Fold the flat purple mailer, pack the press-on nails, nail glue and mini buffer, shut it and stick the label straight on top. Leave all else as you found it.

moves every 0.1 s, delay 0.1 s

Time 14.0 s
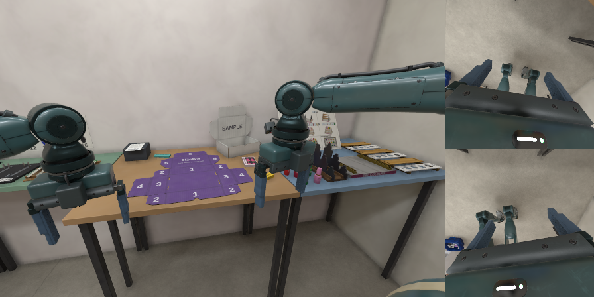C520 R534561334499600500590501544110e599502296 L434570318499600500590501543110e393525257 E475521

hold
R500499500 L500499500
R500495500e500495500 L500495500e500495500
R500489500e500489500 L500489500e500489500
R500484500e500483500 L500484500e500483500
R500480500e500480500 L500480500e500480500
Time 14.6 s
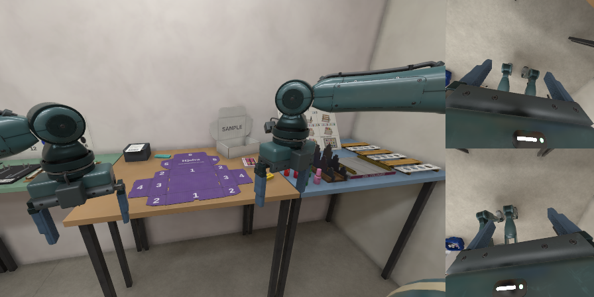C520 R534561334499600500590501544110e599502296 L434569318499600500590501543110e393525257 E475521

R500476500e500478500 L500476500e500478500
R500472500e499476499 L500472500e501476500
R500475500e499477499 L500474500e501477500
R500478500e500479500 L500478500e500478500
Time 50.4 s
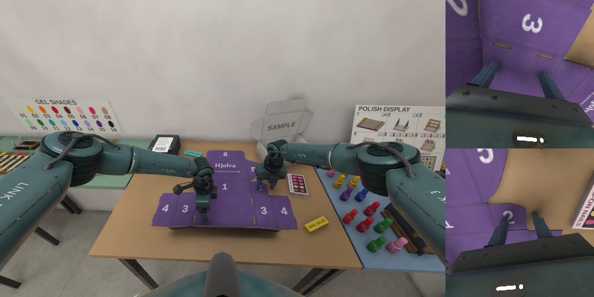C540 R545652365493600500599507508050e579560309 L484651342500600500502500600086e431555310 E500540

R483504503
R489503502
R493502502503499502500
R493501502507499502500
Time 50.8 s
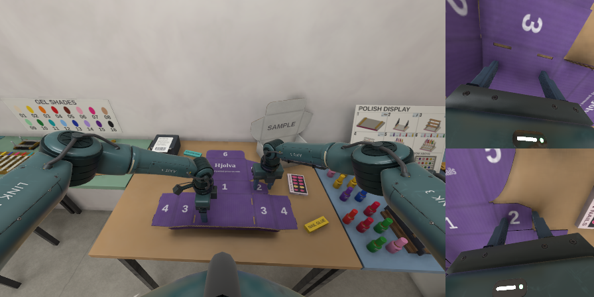C540 R542652365494600500599506508051e576560309 L484651341500600500502500600086e431555310 E500540

R493500503516499501500
R493498502523500501500
R492495501523503503500e525485494 L500517498500501500497
R490492502518507505500
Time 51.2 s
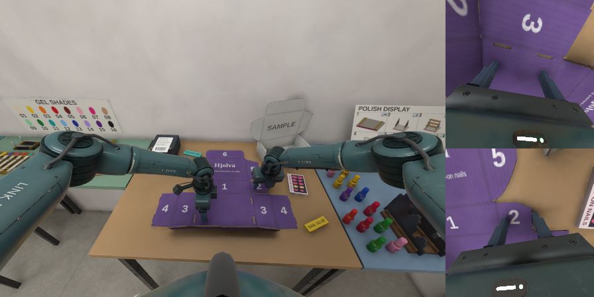C540 R542651366495597525600502509051e583554308 L484651342500600500501500600086e431555310 E500540

R489486503509511509500
R487481504502513512497
R486480503499508516500
R483480501498502518497
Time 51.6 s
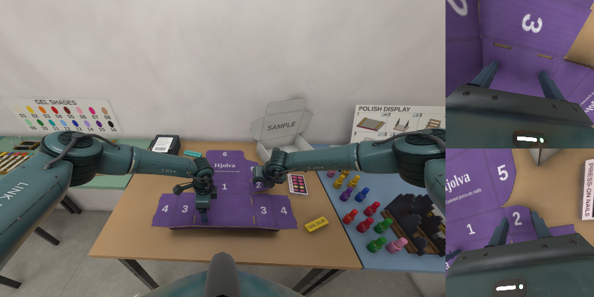C540 R540644367491592537599512493049e590551306 L484651341499600500501500600086e431555310 E500540

R480486501495499508500
R478494501491498495497
R481505505487495485500
R489511508486493481497
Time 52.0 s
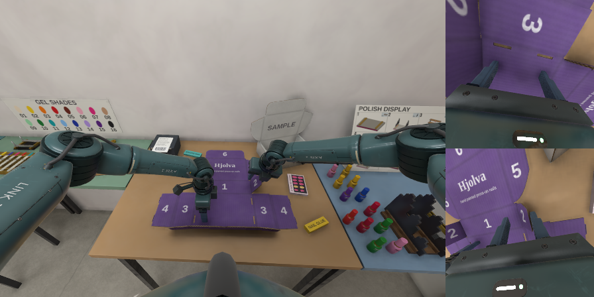C540 R535639367485594531598518492043e589548306 L484651341499600500501500600086e431555310 E500540

R494509506490495487500
R497505503496498495497
hold
R500502502500500501497
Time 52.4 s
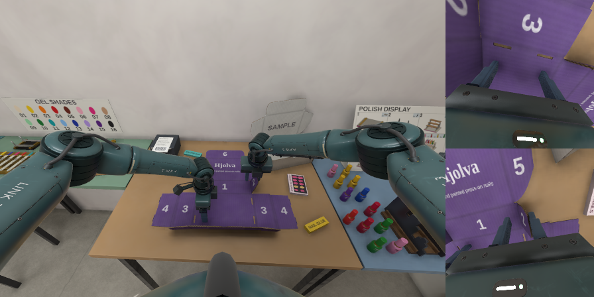C540 R532641368501598518600500498038e575551311 L484651341500600500501500600086e431555310 E500540

hold
R500502502499500500497
hold
R499502502500500500497
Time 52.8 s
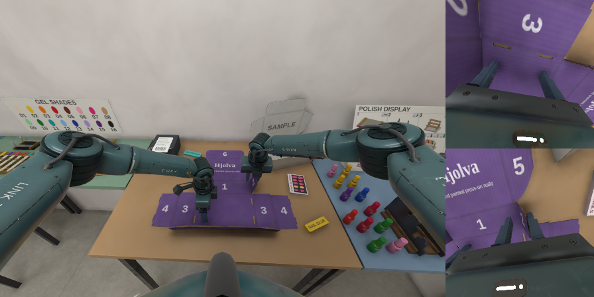C540 R532641368500598517600500497032e575551311 L484651341500600500501500600086e431555310 E500540

hold
R500501501500500500497
R500499497501500500500
R500496491503500500497
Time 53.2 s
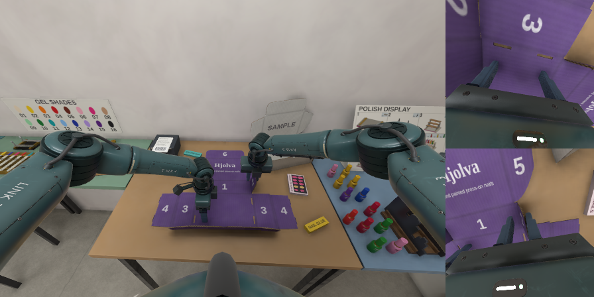C540 R532641368500598518600500498026e576551311 L484651341500600500501500600086e431555310 E500540

R500494484506500500500
R500494478507500500497
R499497473507500500500
R499502472507500500497
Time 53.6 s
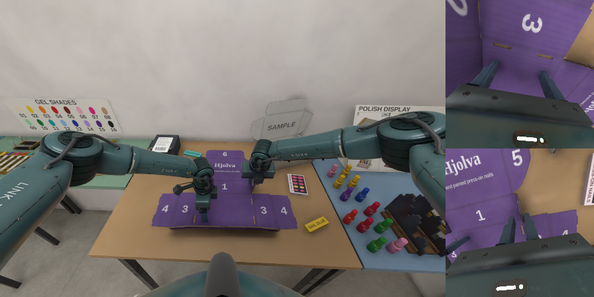C540 R532638362501597525600500498020e582545310 L484651341500600500501500600086e431555310 E500540

R499508472507500500500e515505494
R499512475507500500497e514512494
R499516479507500500500
R500518483506500500497 L500512498
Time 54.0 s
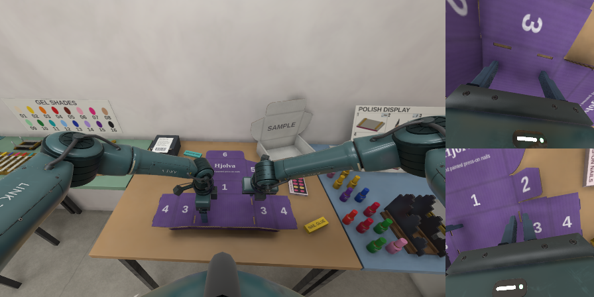C540 R531640349501593538600500498014e588545307 L484651341500600500501500600086e431555310 E500540

R500518488504500500500 L500496498
R500518492501500500497 L500478497499501500520
R500514495 L498458498
R500511497500500500497 L493451495501499500500e481463499
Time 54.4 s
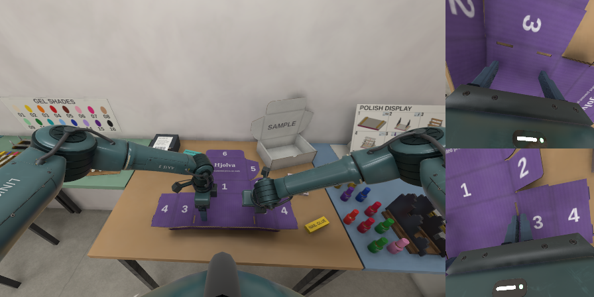C540 R531647343501591542600500498006e589550305 L484645339500600499502501600089e429552309 E500540

L487457486504494500500
L482470476506489500500
R500501500 L481488464506490500500
L483504462508494501500
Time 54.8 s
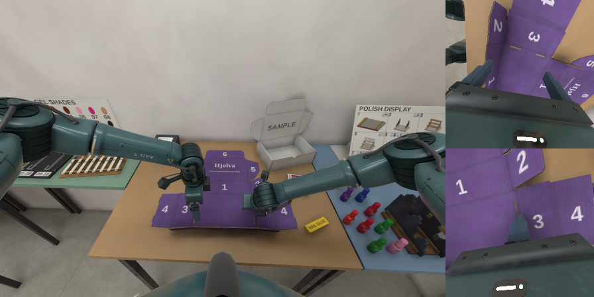C540 R531650342501591542600500498000e588553305 L479631334500600505494495600105e420539307 E500540

L490516474515496503500
L497518490519497503500
L501512498513498501500
hold
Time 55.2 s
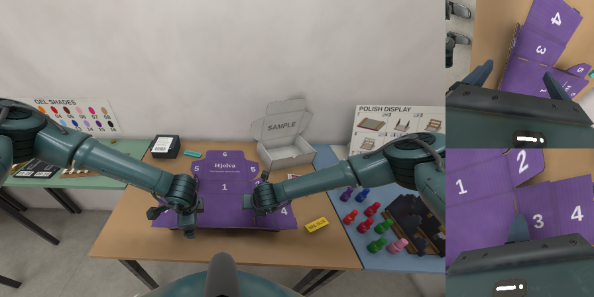C540 R531650342501591542600500498000e588553305 L475635323496596526487474596105e416538306 E500540

hold
hold
R503488506496499501540 L504489509495503500467
R507475512491499502540 L509480520490505500500
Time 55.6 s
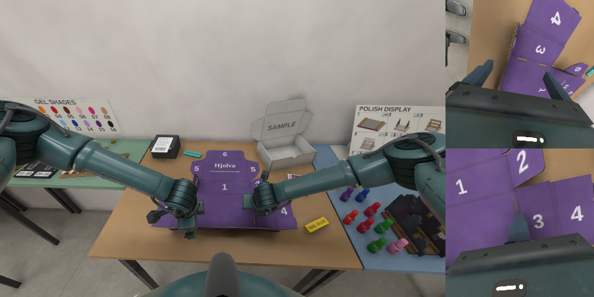C540 R531650342501591541600500498000e588553305 L475636323496596527487473595105e417539306 E500540

R511469519489499504540 L515489532485508499500
R513472522488498504540 L520508537482510499500
R515476529488498505539 L519523535483509498500
R518485537488498506500 L513537520490506499500
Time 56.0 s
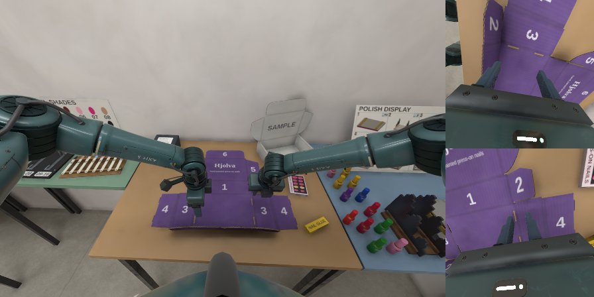C540 R536638351495596526600505500030e592543305 L482634337499600506498494600072e422538308 E500540

R520494539489499506500 L506545506
R517499533491499505500 L502540500500500500500
R511500522494499503500 L500529500
R505501510 L500523500
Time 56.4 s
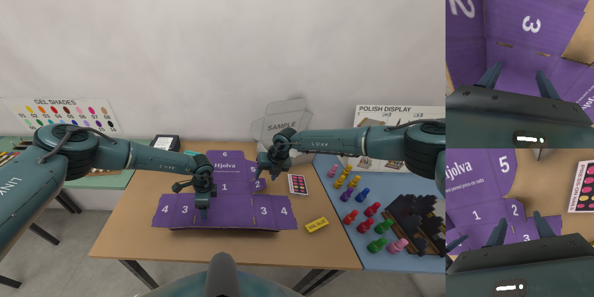C540 R543635365487598512599513500056e591546305 L484649340500600500501500600072e430552309 E500540

L500519499
R500501500500500500500 L500517499
hold
hold
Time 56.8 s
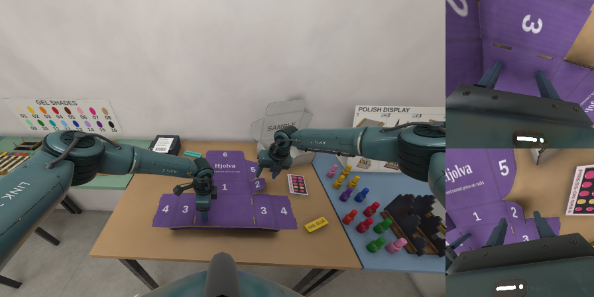C540 R544635367486598511599514500056e590548307 L484652342500600500501500600072e432555310 E500540

hold
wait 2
R500502504
R500503505
hold
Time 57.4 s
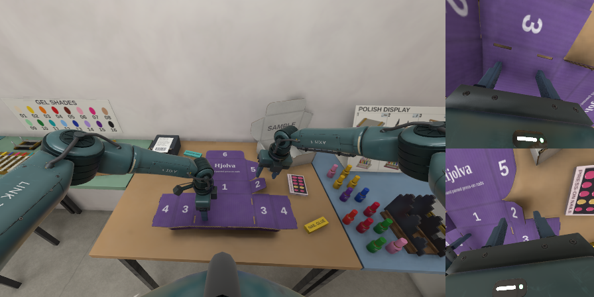C540 R544635367486598511599514500056e590548307 L484652341499600500501500600072e432555310 E500540

hold
R500503502
R496512502
R493522502
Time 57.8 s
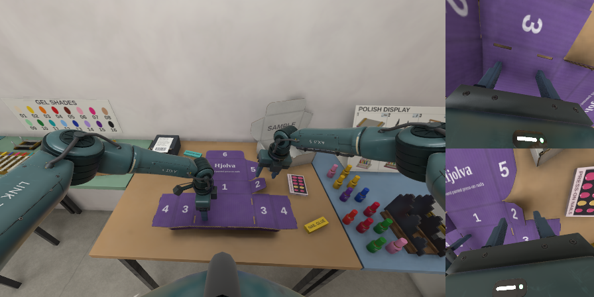C540 R544635368486598511599514500056e589548307 L484652341499600500501500600072e432555310 E500540

R492527502
R493523503500500500484
R488513503502500500500
R483502504504500500473
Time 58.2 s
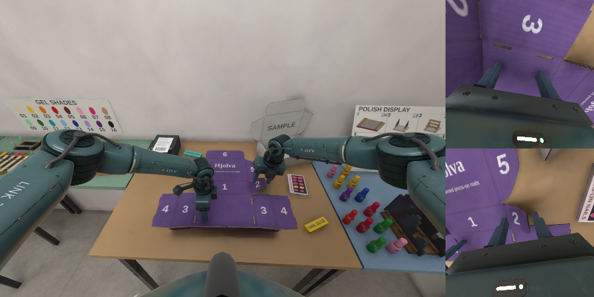C540 R540645368486598511599514500045e585554308 L484652341499600500501500600072e432555310 E500540

R480496505504501497500
R475498505504500495467
R482499506502501491500
R491497506501502491500
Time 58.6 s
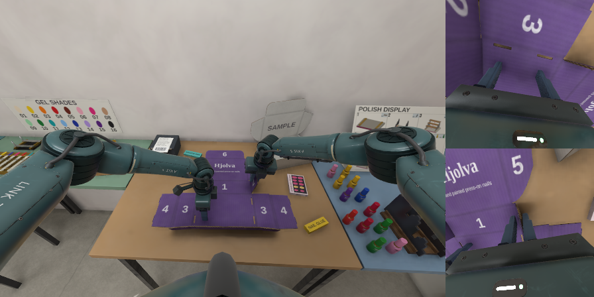C540 R533643369493598517600508500009e580552309 L484652341500600500500500600072e432555310 E500540

R497499504500501494500
R499499504
hold
R500499504500500500500
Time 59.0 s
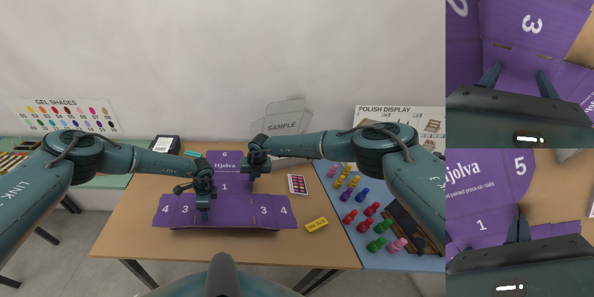C540 R531642369500598517600500499002e574551311 L484652341499600500500500600072e432555310 E500540

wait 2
R501496499502500500506
R501493493503500500500
R500490485504500500500
R499490476504500500500
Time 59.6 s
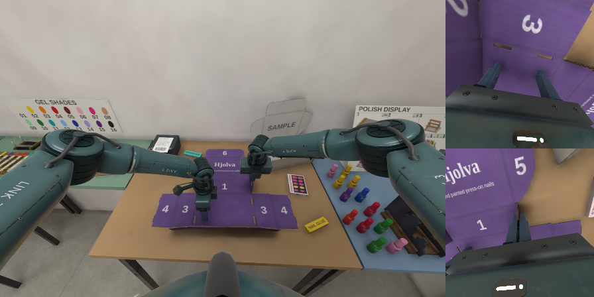C540 R531641368501598522600500498002e576549311 L484652341500600500501500600072e432554310 E500540

R497494468504499501506e521487495
R494498463503498501506e520494494
R492505461502497501506e517502494
R492511461501497501500e513506495
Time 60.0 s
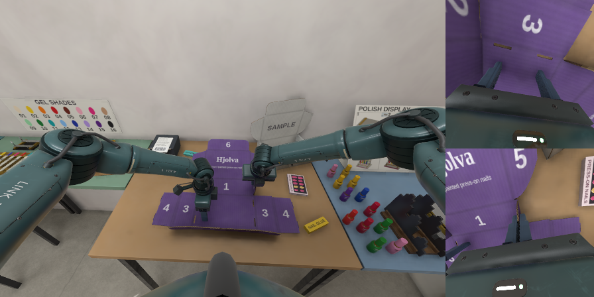C540 R533638360503593535600499496004e583543309 L484652340500600500505500600072e431554310 E500540

R492518463501497502506e511515495 L497517501
R492525466499497502500e511522494 L497514501500495500508
R493529473497497502500e506525495 L497500501
R494531480495496502500e501521497 L496482501499496500533
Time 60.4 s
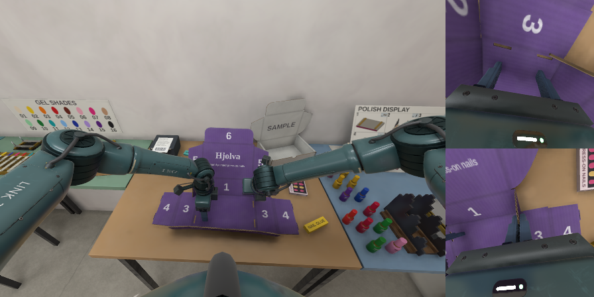C540 R532640350504589546600498495004e588547307 L484652341500600500505500600072e432555310 E500540

R496530487e499516498 L496462501
R501529491e497514499 L494451498501498500500
R501522496e496510500 L488456489503493500500e476462496
L483468480505489500500
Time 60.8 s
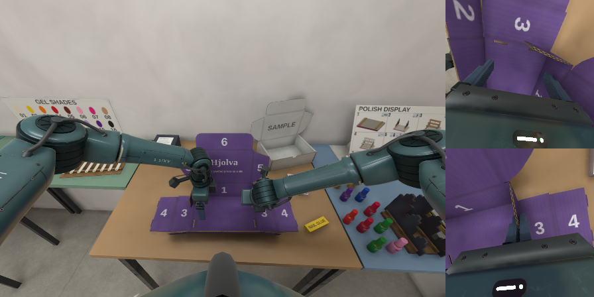C540 R530645345501589546600500498003e589552306 L483638340500600501502499600105e427545310 E500540

L481486469505490500500
R502514501 L483502463507493501500
L488515472513495503500e491503497
L495519488519497503500e498519501
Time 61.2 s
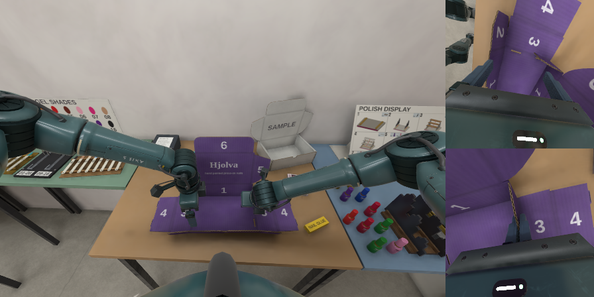C540 R530647344501589545600500498003e588552306 L477630329500600508490492599105e416535307 E500540

L500514499514498502500
L501506502506499500500
L501501503
hold
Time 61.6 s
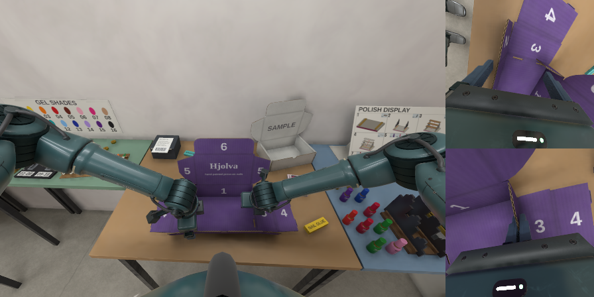C540 R530648344500589545600500499003e588553306 L475636324496596528487472595105e416541307 E500540

hold
hold
L500502502
L500503503
hold
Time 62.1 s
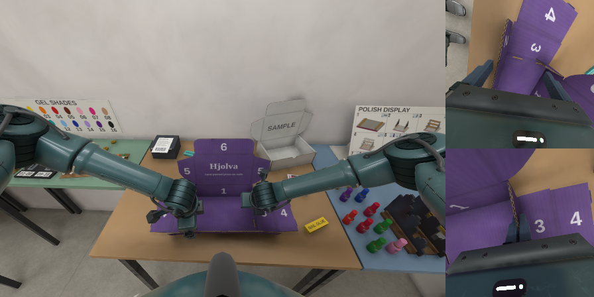C540 R530648344501590545600500499003e588553306 L475636324496596528487472595105e416541307 E500540

hold
hold
R502512500 L502502503498497500500
R502514500 L504504506495494499500
R503515499 L503504513492494499500
